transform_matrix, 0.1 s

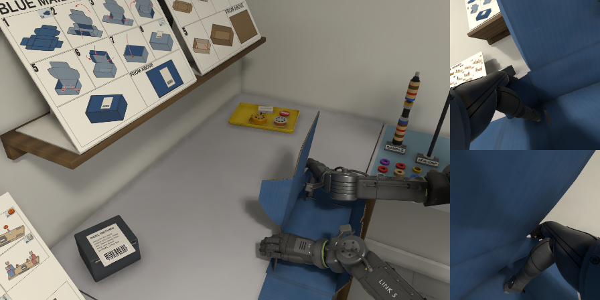R 537 -170 804, 46 -18 -87, 52 -74 43, 81, tips 13 -17 100, 17 95 102, 3 96 102, -10 97 98, -24 93 82. L 472 106 789, 51 -19 -84, -83 -35 -43, 59, tips 17 -10 108, 18 -78 107, 3 -84 106, -10 -86 102, -23 -86 87. Base. Camera 214 722 1507, 48 -69 -54, -82 -57 0
right matrix: 0.723 0.518 0.457 0.537 0.647 -0.740 -0.185 -0.170 0.242 0.429 -0.870 0.804; gripper: 0.081; thumb: 0.013 -0.017 0.100; index: 0.017 0.095 0.102; middle: 0.003 0.096 0.102; ring: -0.010 0.097 0.098; little: -0.024 0.093 0.082
left matrix: 0.210 -0.834 0.511 0.472 -0.918 -0.348 -0.190 0.106 0.337 -0.429 -0.838 0.789; gripper: 0.059; thumb: 0.017 -0.010 0.108; index: 0.018 -0.078 0.107; middle: 0.003 -0.084 0.106; ring: -0.010 -0.086 0.102; little: -0.023 -0.086 0.087
base: 0.000 0.000 0.000

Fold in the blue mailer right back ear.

right matrix: 0.596 0.658 0.461 0.538 0.760 -0.647 -0.058 -0.177 0.260 0.385 -0.885 0.805; index: 0.018 0.098 0.099; ring: -0.010 0.094 0.100; little: -0.024 0.094 0.082
left matrix: 0.210 -0.821 0.531 0.475 -0.920 -0.350 -0.178 0.107 0.332 -0.451 -0.829 0.783; gripper: 0.062; thumb: 0.013 -0.005 0.106; index: 0.018 -0.079 0.107; middle: 0.003 -0.083 0.106; ring: -0.010 -0.080 0.102; little: -0.023 -0.081 0.090
base: 0.000 0.000 0.001
